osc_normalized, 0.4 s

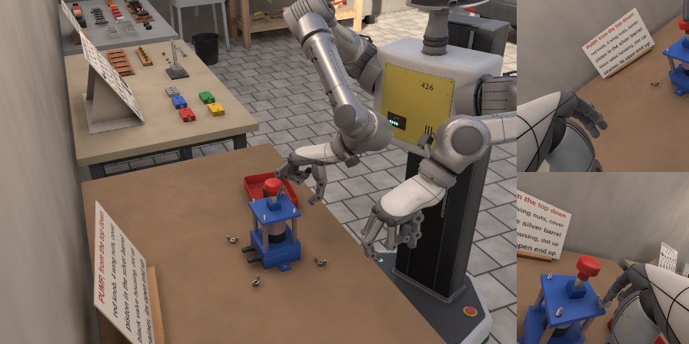R 604 14 141, 22 -16 -96, 39 -89 24, 42, tips 13 11 130, 16 92 131, 7 47 80, -11 44 71. L 651 308 183, 0 0 -100, -94 35 0, 65, tips 12 -9 134, 25 -93 136, 7 -87 134, -11 -44 71. Camera 1304 718 785, -55 -66 -51, -75 66 -5

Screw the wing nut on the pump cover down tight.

[0.000, 0.000, 0.000, 0.000, 0.000, 0.000, 0.21, 0.000, 0.000, 0.000, 0.000, 0.000, 0.000, 0.000, 0.000, 0.000, 0.000, 0.000, 0.000, 0.000, 0.000, 0.000, 0.000, 0.000, 0.000, -0.40, -0.016, 0.097, -0.013, -0.039, -0.095, -0.013, 0.000, 0.194, -0.295, 0.000, 0.000, 0.000]
